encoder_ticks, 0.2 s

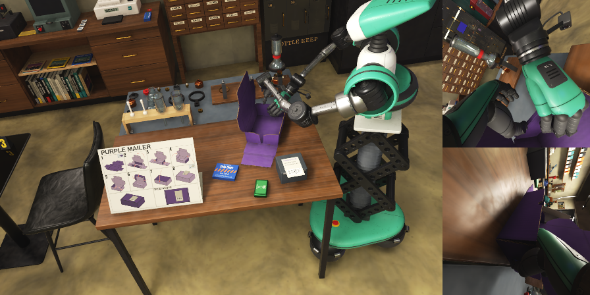R joints 58 55 -89 106 43 -18 -35, 487 -102 822, 66 -1 -75, -2 100 -3, 8, tips 12 34 124, 21 58 125, 4 58 124, -13 57 121, -27 57 109. L joints 62 2 -63 61 70 -61 -56, 528 -137 892, 24 -1 -97, 12 99 1, 54, tips 15 -13 124, 21 -81 125, 4 -82 125, -12 -82 122, -28 -84 109. Torso joints 301. Base. Camera 82 1451 2069, 32 -66 -67, -94 -33 -12
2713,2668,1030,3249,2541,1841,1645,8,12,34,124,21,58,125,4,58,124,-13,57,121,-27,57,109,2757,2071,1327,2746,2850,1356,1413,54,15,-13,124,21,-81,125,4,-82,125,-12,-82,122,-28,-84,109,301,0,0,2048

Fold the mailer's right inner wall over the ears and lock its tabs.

2740,2648,1000,3204,2585,1864,1614,0,16,50,119,21,51,123,4,56,124,-12,55,121,-27,57,109,2740,2056,1339,2688,2881,1375,1349,39,20,-18,125,21,-81,125,4,-82,125,-12,-82,122,-28,-84,109,300,0,0,2048
